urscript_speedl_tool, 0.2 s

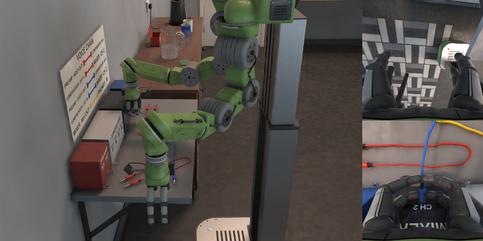R -258 906 1722, 2 100 0, -8 0 -100, 0, tips 18 -8 132, 18 6 131, -18 11 131, -18 -13 131. L -84 752 866, 0 100 0, 1 0 100, 126, tips 18 74 147, 18 -74 147, -18 -74 147, -18 74 147. Base. Camera 962, -1 48 88, 100 3 0

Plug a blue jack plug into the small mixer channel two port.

speedl(in_tool([0.000, 0.000, 0.000, 0.00, 0.00, 0.00]), a=5) # right
rq_move(248) # right
set_thumb([0.000, -0.108, 0.052]) # right
set_index([0.000, 0.148, 0.080]) # right
set_middle([0.000, 0.123, 0.071]) # right
set_ring([0.000, -0.122, 0.071]) # right
speedl(in_tool([0.000, 0.000, 0.000, 0.00, 0.00, 0.00]), a=5) # left
rq_move(0) # left
set_thumb([0.000, 0.000, 0.000]) # left
set_index([0.000, 0.000, 0.000]) # left
set_middle([0.000, 0.000, 0.000]) # left
set_ring([0.000, 0.000, 0.000]) # left
set_base([0.000, 0.000, 0.00])
